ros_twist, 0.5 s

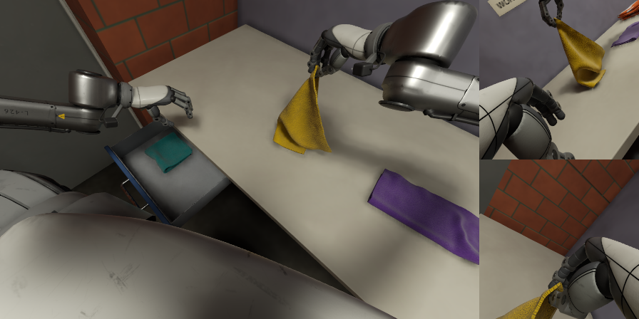R 618 18 1119, 23 25 -94, 64 68 34, 0, tips 18 45 133, 25 60 135, 7 59 135, -11 54 131. L 458 370 963, 24 -24 -94, -67 66 -34, 49, tips 13 -18 134, 25 -83 135, 7 -83 135, -12 -83 131. Base. Head 22 58. Camera 119 27 1431, 49 20 -85, 37 -93 0

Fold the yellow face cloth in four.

right_twist: {linear: {x: -0.017, y: -0.019, z: 0.115}, angular: {x: 0.02, y: 0.00, z: -0.50}}
right_gripper: {position: 0.000}
right_thumb: {thumb_x: 0.000, thumb_y: 0.000, thumb_z: 0.000}
right_index: {index_x: 0.000, index_y: 0.000, index_z: 0.000}
right_middle: {middle_x: 0.000, middle_y: 0.000, middle_z: 0.000}
right_ring: {ring_x: 0.000, ring_y: 0.000, ring_z: 0.000}
left_twist: {linear: {x: 0.000, y: 0.000, z: 0.000}, angular: {x: 0.00, y: 0.00, z: 0.00}}
left_gripper: {position: 0.049}
left_thumb: {thumb_x: 0.000, thumb_y: 0.000, thumb_z: 0.000}
left_index: {index_x: 0.000, index_y: 0.000, index_z: 0.000}
left_middle: {middle_x: 0.000, middle_y: 0.000, middle_z: 0.000}
left_ring: {ring_x: 0.000, ring_y: 0.000, ring_z: 0.000}
cmd_vel: {linear: {x: 0.000, y: 0.000}, angular: {z: 0.000}}
head: {pan: 0.00, tilt: 0.00}
